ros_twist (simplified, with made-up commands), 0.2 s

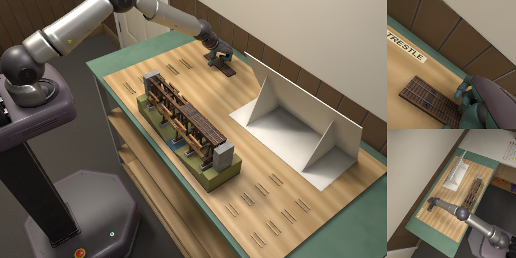R 788 -34 18, 0 0 -100, 100 -3 0, 32, tips 16 14 109, 15 80 109, 7 43 74, -10 40 66, -21 39 60. Base. Camera 32 -906 861, 39 55 -74, 82 -58 0

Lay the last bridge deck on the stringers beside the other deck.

twist: {linear: {x: 0.001, y: -0.002, z: -0.033}, angular: {x: 0.00, y: 0.00, z: 0.00}}
gripper: {position: 0.033}
thumb: {thumb_x: 0.000, thumb_y: 0.000, thumb_z: 0.000}
index: {index_x: 0.000, index_y: 0.000, index_z: 0.000}
middle: {middle_x: 0.000, middle_y: 0.000, middle_z: 0.000}
ring: {ring_x: 0.000, ring_y: 0.000, ring_z: 0.000}
little: {little_x: 0.000, little_y: 0.000, little_z: 0.000}
cmd_vel: {linear: {x: 0.000, y: 0.000}, angular: {z: 0.00}}
